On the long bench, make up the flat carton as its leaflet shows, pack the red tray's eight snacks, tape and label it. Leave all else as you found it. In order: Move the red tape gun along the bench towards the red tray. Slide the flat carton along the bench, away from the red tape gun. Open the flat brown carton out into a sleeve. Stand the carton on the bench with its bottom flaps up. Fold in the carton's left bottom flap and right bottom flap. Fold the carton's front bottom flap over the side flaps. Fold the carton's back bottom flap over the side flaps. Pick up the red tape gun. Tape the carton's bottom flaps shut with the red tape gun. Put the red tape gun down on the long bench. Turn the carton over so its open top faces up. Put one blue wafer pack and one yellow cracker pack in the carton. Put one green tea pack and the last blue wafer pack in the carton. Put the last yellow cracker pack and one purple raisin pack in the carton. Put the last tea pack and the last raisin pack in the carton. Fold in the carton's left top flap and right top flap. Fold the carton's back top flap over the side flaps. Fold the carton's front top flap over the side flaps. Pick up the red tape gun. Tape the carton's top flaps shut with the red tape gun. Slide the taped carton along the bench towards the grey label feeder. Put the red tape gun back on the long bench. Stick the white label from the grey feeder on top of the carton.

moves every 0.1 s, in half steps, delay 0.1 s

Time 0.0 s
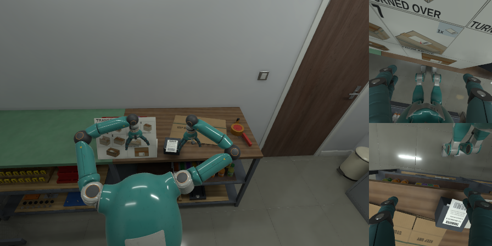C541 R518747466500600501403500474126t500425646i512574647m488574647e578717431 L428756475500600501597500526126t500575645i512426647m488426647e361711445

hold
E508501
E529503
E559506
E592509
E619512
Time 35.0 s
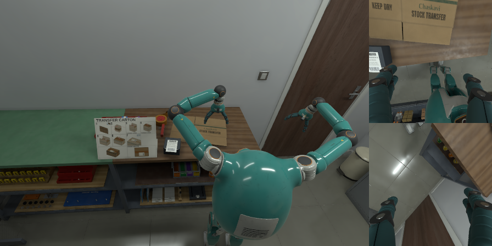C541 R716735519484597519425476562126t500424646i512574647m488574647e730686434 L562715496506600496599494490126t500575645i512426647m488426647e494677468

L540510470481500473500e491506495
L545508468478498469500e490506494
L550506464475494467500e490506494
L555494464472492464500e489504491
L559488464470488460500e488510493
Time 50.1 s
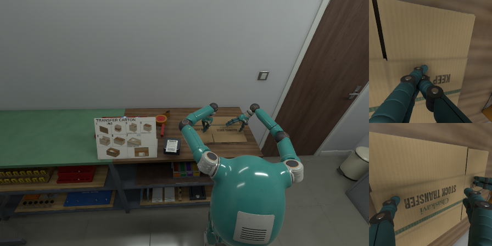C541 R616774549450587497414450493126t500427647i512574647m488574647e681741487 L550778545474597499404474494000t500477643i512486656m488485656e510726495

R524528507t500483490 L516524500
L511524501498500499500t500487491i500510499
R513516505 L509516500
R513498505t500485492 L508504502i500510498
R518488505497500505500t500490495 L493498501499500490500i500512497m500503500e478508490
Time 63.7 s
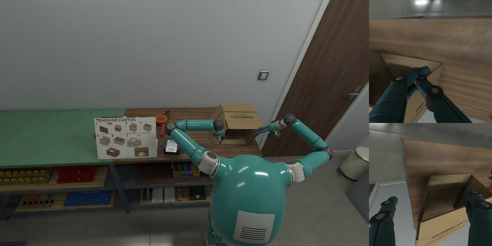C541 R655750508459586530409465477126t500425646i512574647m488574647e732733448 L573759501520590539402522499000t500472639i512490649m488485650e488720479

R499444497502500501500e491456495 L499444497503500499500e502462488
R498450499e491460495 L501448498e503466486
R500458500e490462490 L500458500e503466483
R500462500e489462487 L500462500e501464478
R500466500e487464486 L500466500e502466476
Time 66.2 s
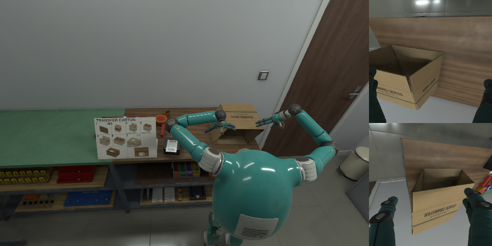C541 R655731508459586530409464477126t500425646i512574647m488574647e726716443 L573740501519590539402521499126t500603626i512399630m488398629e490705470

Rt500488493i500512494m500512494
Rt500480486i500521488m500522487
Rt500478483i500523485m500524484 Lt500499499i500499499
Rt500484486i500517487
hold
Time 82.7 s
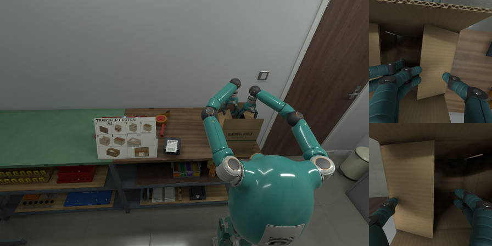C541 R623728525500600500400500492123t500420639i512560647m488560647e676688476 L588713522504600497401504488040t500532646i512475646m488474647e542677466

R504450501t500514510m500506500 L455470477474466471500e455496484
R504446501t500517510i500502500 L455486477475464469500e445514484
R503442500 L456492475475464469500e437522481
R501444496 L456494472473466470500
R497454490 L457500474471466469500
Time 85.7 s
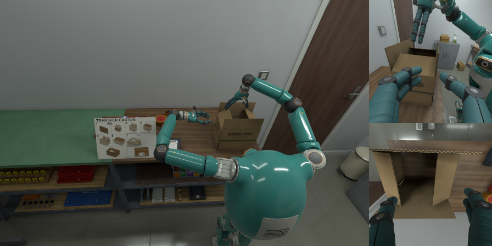C541 R596700521497598520401500486126t500424645i512574647m488574647e664666481 L546711500597521514515499401035t500527646i512475646m488474647e477708418

hold
hold
hold
hold
hold
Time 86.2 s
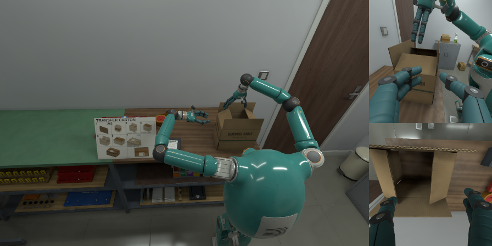C541 R595699520497598520401500485126t500424645i512574647m488574647e663665483 L545711500597521515515500401035t500527646i512475646m488474647e476708418

hold
hold
hold
R514510512497502500500 L518502497500502500500e502512504
R532520525493506499500 L541502493503504500500e504526511
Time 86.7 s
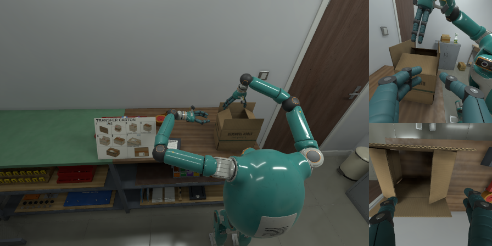C541 R595699520497598520401500485126t500424645i512574647m488574647e663665483 L545711500597521515515500401035t500527646i512475646m488474647e476708418

R547530535491508498500 L560504488503506500500e507538516
R551542539490508499500 L571506487503508500500e510546525
R548556536490508499500 L576504488504508501500e516548530
R539574531491508498500 L577506490504506501500e521550537
R523574517 L573504492503504500500e524550536
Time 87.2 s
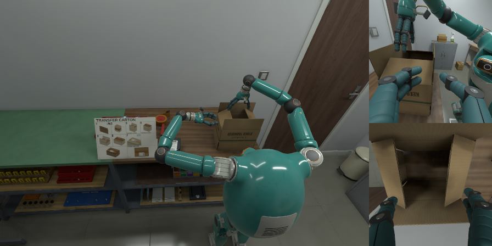C541 R606709529499599512400500492126t500424645i512574647m488574647e670672486 L561712497597521509509502400035t500527646i512475646m488474647e479718423

R510576506498502499500 L564510497500504500500e524540534
R502562501 L552504500
R500554500 L543504500
R498548499t500501500 L533508502
R498536499 L524504502
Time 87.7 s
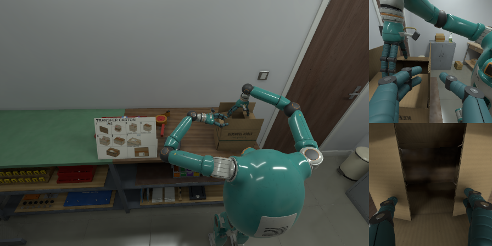C541 R610727531500599511400500494126t500424645i512574647m488574647e674681489 L578713496598521507506504400035t500527646i512475646m488474647e484726432

R500522500 L513500500
hold
hold
hold
Lt500495499i500504500m500504500
Lt500494499i500505500m500505500
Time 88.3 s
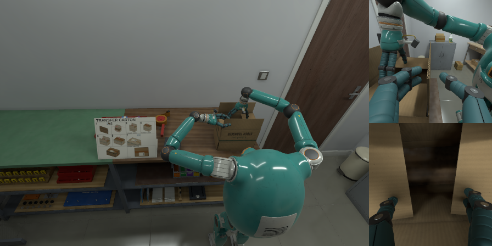C541 R610732531500599511400500494126t500425645i512574647m488574647e675683490 L581714496598521507506504400035t500527646i512475646m488474647e485727433

Lt500494500m500505500
Lt500495500i500505500m500505500
Rt500500501 Lt500495500i500505500m500505500
Lt500495500i500505500m500505500
Lt500495500i500505500m500505500
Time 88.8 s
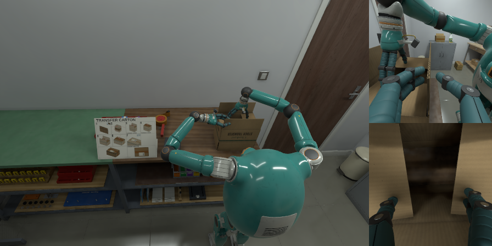C541 R610732531500599511400500494126t500425645i512574647m488574647e675683490 L581714496598521507506504400020t500518645i512482647m488482647e485727433

Lt500495500i500505500m500505500
Lt500495500i500505500m500505500
Lt500495500i500505500m500505500
Rt500500499 Lt500495500i500505500m500505500
Lt500495500i500501500m500505500
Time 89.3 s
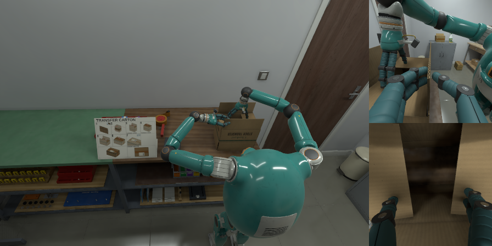C541 R610732531500599511400500494126t500425646i512574647m488574647e675683490 L581714496598521507506504400005t500511645i512488647m488489647e485727433

L499500502498500499500t500496500i500499500m500506500
L499502510486500498500t500493496i500507497m500506497
L500502521470500498500t500486492i500513495m500512494
L499504526464500498500t500480488i500517493m500516491
L498504527464500498500i500514494
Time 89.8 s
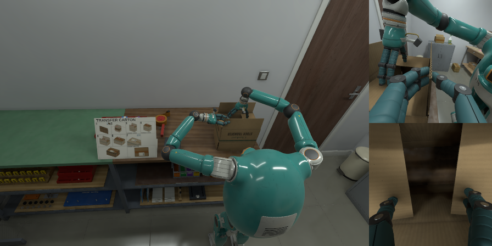C541 R610732531500599511400500494126t500425645i512574647m488574647e675683490 L581714498598520505506492400000t500508645i512492646m488492647e486726435

R498502499i500499500 L498506527464500498500i500512494
L498510527463500497500
L498512527463496500500i500511495
Ri500498500 L498514524463494503500e510506516
L498518524463492503500
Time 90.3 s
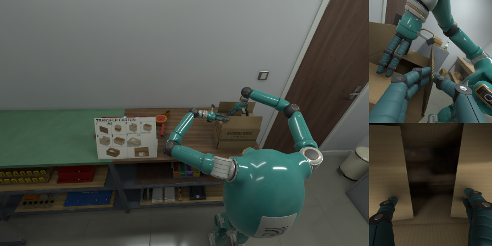C541 R610731531500599511400500494126t500425645i512575646m488574647e675683490 L581715504598519498506459409000t500508645i512494645m488492646e490725442

L498520524465490504500
L497522521465490507500
Ri500498501 L499524520464490508500
Rt500501501 L497526519464490508500
R499498502 L497528516464490508500
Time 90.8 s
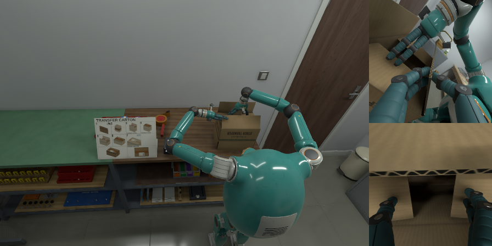C541 R610732531500599511400500494126t500424645i512575646m488574647e675684490 L581718510598522499514432428000t500508645i512494646m488492646e492723445

R499480504i500498502 L498528514465492510500
R500458506 L497530513465494510500
R502434507 L498530511464494511500
R505422507i500499500e486458485 L498528509467496511500
R503446503i500501500e491468489 L499518504481498507500
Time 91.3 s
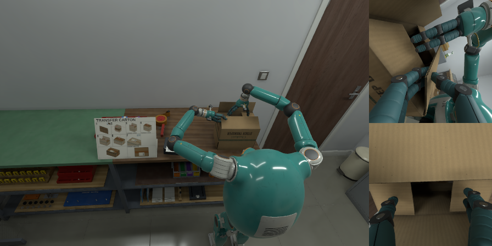C541 R610723532500599510400500494126t500425646i512573647m488574647e674680489 L580724514596528498524414456000t500507645i512493646m488492646e493720449

Ri500501499 L499516502
hold
hold
R500498503
hold
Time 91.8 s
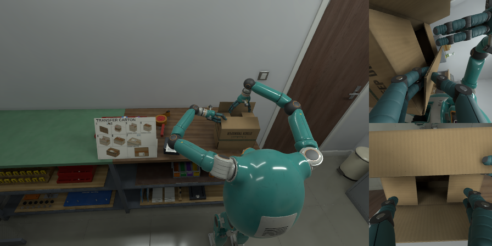C541 R611716532500599510400500494126t500425646i512573647m488574647e672676488 L580725515595531496527411463000t500508645i512493646m488493647e494719450

R505490504502504504500t500508500i500492500m500491500 L497514500
R513470506504514511500t500512500i500488500m500488500
R519456508504522517500t500510499i500489500m500490499
R525452511503528518500t500508499i500489500m500490499
R528458513499530520500t500506500i500489500m500490500
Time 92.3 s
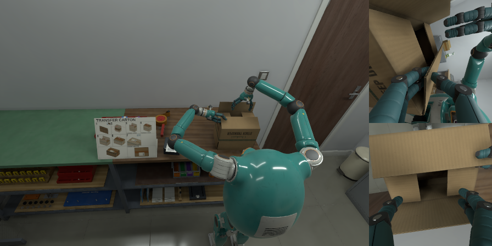C541 R613710533493599513400493503109t500436646i512562647m488563647e677674487 L580725515595531496527411463000t500508645i512493646m488493647e494719450

R531464513496528520500t500506500i500489500m500489500
R532474515492528519500t500506500i500489500m500488500
R534480516487528521500t500507500i500489500m500489500
R534486516487526521500t500508500i500489500m500488500
R534492516486524520500t500508500i500489500m500488500
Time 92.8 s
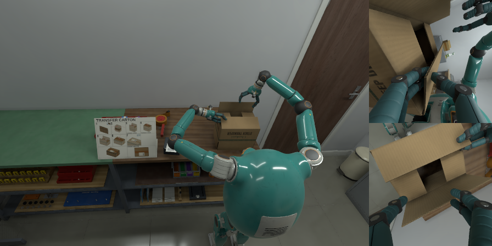C541 R621701537478597512408475531083t500446646i512546647m488546647e687674485 L580725515595531496527411463000t500508645i512493646m488493647e494719450

R533496517483524520500t500509500i500488500m500488500e529506493
R534496519483524520500t500509500i500488500m500488500
R534498516483524520500t500509500i500495500m500495500
R535500514482524521500t500511500i500494500m500494500
R535498517483524520500t500512500
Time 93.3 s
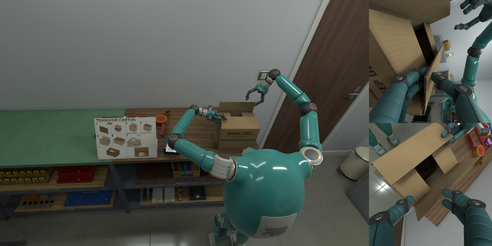C541 R631700540461592505425465556054t500459646i512530647m488530647e696676484 L580725515595531496527411463000t500508645i512493646m488493647e494719450

R534500516483524520500t500501499i500498499m500498499
R532502515482524518500t500506498i500494498m500493498
R532502515480522520500t500505500i500499500m500499500
R531502516480522520500t500506499i500497500m500497500
R530504515480524517500t500512497i500492498m500492498
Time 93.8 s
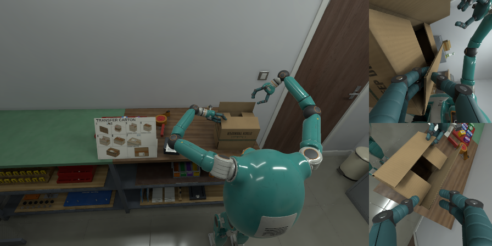C541 R640699544444583500447464577037t500470645i512524646m488524646e703681483 L580725515595531496527411463000t500508645i512493646m488493647e494719450

R526506512479524516500t500501500i500501500m500501500
R524510512479522516500m500504501
R520512514477520515500
R520514514474520515500t500498501
R514518512473520513500
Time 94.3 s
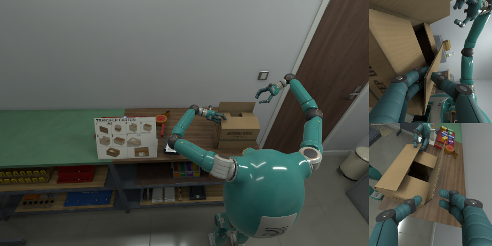C541 R647701547432573498471475592034t500474645i512525646m488525646e707686482 L580725515595531496527411463000t500508645i512493646m488493647e494719450

R508522509471520512500
R496528507472518511500
R484536507474516509500
R469536505478512507500
R462530502486508504500e497514503
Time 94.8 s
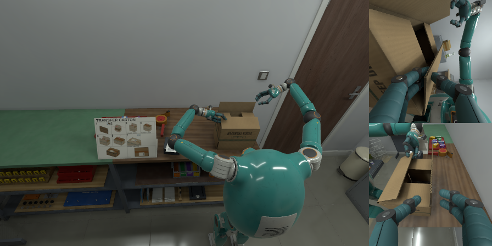C541 R647708549423564493490498599036t500473645i512525646m488526647e708692483 L580725515595531496527411463000t500508645i512493646m488493647e494719450

R463524500
R472518499
R482512500
hold
hold
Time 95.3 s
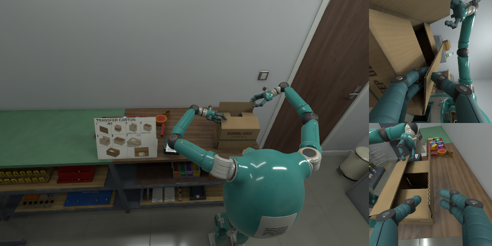C541 R639714549422562492493504600036t500473645i512525646m488526647e707695484 L580725515595531496527411463000t500508645i512493646m488493647e494719450

R499500502
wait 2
Rt500504500i500497500m500496500
Rt500505500i500496500m500495500
Rt500505500m500495500
Rt500505500i500496500m500495500
Rt500505500i500496500m500495500
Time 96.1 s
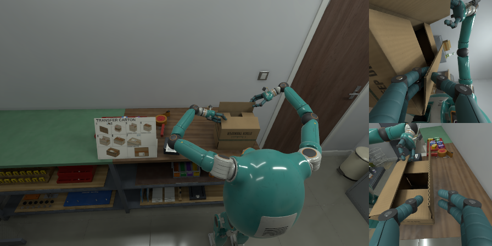C541 R639714549422562492493504600028t500477645i512522646m488522647e707695484 L580725515595531496527411463000t500508645i512493646m488493647e494719450

Rt500505500i500496500m500495500
Rt500505500i500496500m500495500
Rt500505500i500496500m500495500
Rt500505500i500496500m500495500
Rt500505500i500496500m500495500
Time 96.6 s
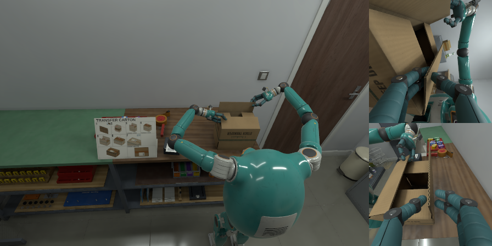C541 R639714549422562492493504600014t500485645i512517646m488515647e707695484 L580725515595531496527411463000t500508645i512493646m488493647e494719450

Rt500505500i500496500m500495500
Rt500505500i500496500m500495500
Rt500501500i500496500m500495500
Rt500499500i500496501m500499500
Ri500496500
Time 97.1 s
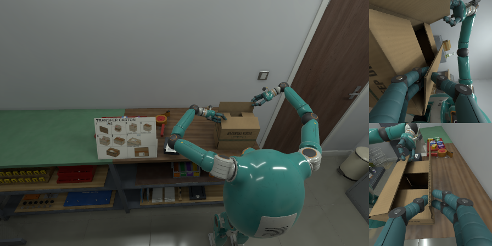C541 R639713549422562492493504600002t500490646i512511646m488509647e707695484 L580725515595531496527411463000t500508645i512493646m488493647e494719450

R499502502i500495500
Rt500505498i500497499m500495498
Rt500513494i500492496m500489495
Rt500520490i500487493m500484493
Rt500521489i500485492m500483492
R500500500502500501500 Lm500516491
R501500493514502502500
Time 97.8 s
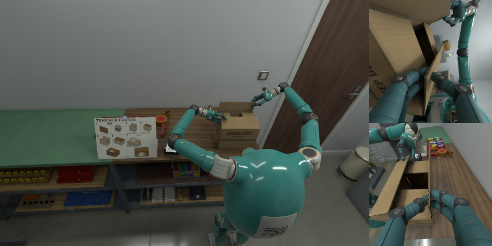C541 R639714549422562492493504600000t500492645i512506646m488507646e707696484 L580725515595531496527411463000t500508645i512493646m488493647e494719450

R503502481527502502500
R504504474533500502500
R501504474533500502500
R501506474534500503500
R501508474536498502500e551504459
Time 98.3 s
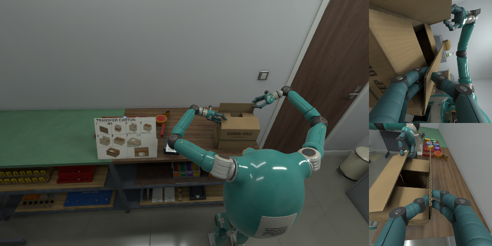C541 R639714545421560508495480598000t500493645i512508646m488507646e720698477 L580725515595531496527411462000t500508645i512493646m488493647e494719450

R501512474534498500500t500518490i500482491e544502461
R501514477531496500500e537506466
R501518477528494498500
R501520477527492497500
R501524480528490495500
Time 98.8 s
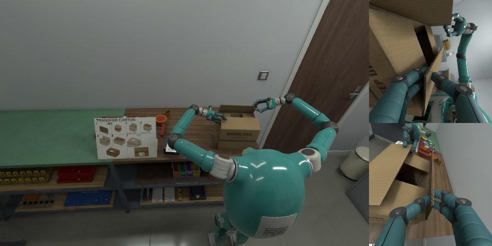C541 R639715539420554524493451587000t500493645i512510647m488506646e731699467 L580725514595531495527412462000t500508645i512493646m488493646e494718450

R501526480526492494500
R502528483526492494500
R502530486526492494500
R503534487526494491500
R502534489526494491500
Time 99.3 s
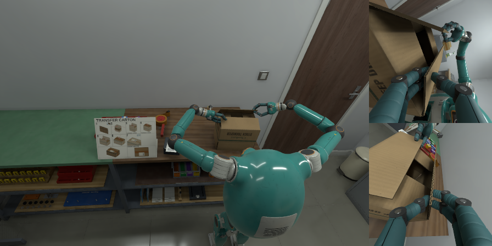C541 R639719533419549533485429569000t500493645i512510647m488506646e737701460 L580725514595531496527412462000t500508645i512493646m488493646e494718450

R503536490526494491500
R504536493526496491500
R504538495526498491500
R504534498522498493500
R503516505501500496500 L501506496510500498500
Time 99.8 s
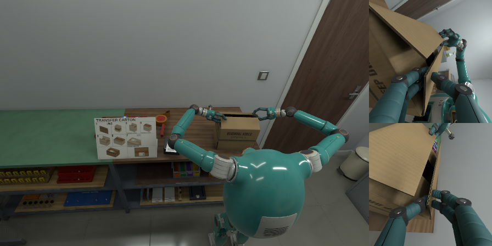C541 R639724530421544542478415547000t500493645i512509646m488507646e741702455 L580725515595531496527412462000t500508645i512493646m488493646e495719450

R504498514480502502500e492494512 L499498492524502494500
R501488517469502505500 L499492489528504492500
R501486517468504507500 L499488489528506492500
R500486516469504505500 L500486487529506493500e493506486
R500486516468504504500 L502488486532506493500e493508486
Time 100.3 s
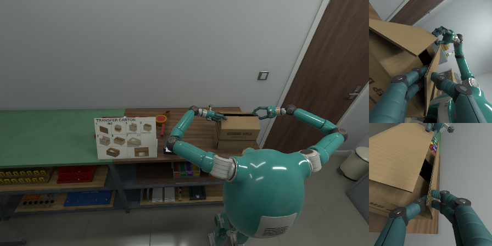C541 R640722532420547537481421559000t500492645i512508646m488507646e740702457 L580722513596527499522419445000t500507645i512493646m488493646e493721447

R500486518468506504500 L502488486532508493500e495512488
R500488518472506505500 L500490487528508495500
R498496511482504503500 L501494490517504496500
R499502504
L500502500500502500500
